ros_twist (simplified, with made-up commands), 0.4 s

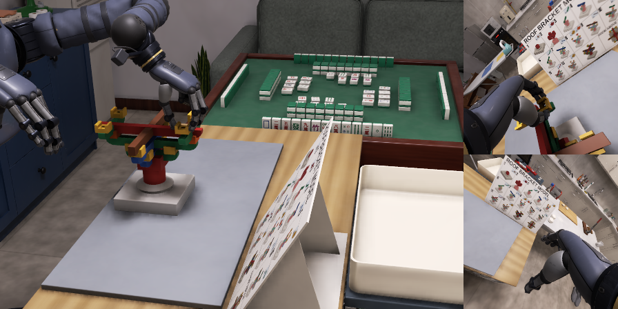R 424 -334 329, 0 0 -100, 100 0 0, 96, tips 15 -12 123, 21 106 124, 4 106 125, -13 107 122, -28 104 102. L 558 39 224, 4 0 -100, -100 -4 -4, 25, tips 15 -26 124, 23 -67 126, 6 -66 126, -10 -43 56, -22 -42 51. Camera 1033 -1199 743, -26 87 -41, 96 28 -2

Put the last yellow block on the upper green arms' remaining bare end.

right_twist: {linear: {x: 0.000, y: 0.000, z: 0.000}, angular: {x: 0.00, y: 0.00, z: 0.00}}
right_gripper: {position: 0.096}
right_thumb: {thumb_x: 0.000, thumb_y: 0.000, thumb_z: 0.000}
right_index: {index_x: 0.000, index_y: 0.000, index_z: 0.000}
right_middle: {middle_x: 0.000, middle_y: 0.000, middle_z: 0.000}
right_ring: {ring_x: 0.000, ring_y: 0.000, ring_z: 0.000}
right_little: {little_x: 0.000, little_y: 0.000, little_z: 0.000}
left_twist: {linear: {x: 0.000, y: 0.002, z: -0.020}, angular: {x: -0.02, y: 0.01, z: -0.02}}
left_gripper: {position: 0.011}
left_thumb: {thumb_x: 0.000, thumb_y: 0.000, thumb_z: 0.000}
left_index: {index_x: 0.000, index_y: 0.000, index_z: 0.000}
left_middle: {middle_x: 0.000, middle_y: 0.000, middle_z: 0.000}
left_ring: {ring_x: 0.000, ring_y: 0.000, ring_z: 0.000}
left_little: {little_x: 0.000, little_y: 0.000, little_z: 0.000}
